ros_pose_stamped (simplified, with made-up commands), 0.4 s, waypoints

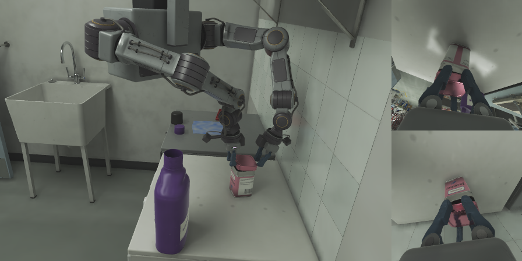R 279 114 146, 2 18 -98, -79 61 10, 18. L 344 199 136, -27 -19 -94, 79 -61 -10, 18. Base. Camera 770 -648 639, -61 69 -39, 74 67 4
right_pose: {position: {x: 0.2787, y: 0.1137, z: 0.1456}, orientation: {x: -0.437, y: 0.895, z: 0.076, w: 0.046}}
right_gripper: {position: 0.0178}
left_pose: {position: {x: 0.3436, y: 0.1994, z: 0.1361}, orientation: {x: 0.882, y: 0.442, z: -0.164, w: 0.028}}
left_gripper: {position: 0.0181}
base: {forward: 0.0000, left: 0.0000, turn_left: 0.000}

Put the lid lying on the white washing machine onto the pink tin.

right_pose: {position: {x: 0.2751, y: 0.1153, z: 0.1397}, orientation: {x: -0.436, y: 0.895, z: 0.076, w: 0.053}}
left_pose: {position: {x: 0.3369, y: 0.1954, z: 0.1301}, orientation: {x: 0.881, y: 0.441, z: -0.168, w: 0.031}}
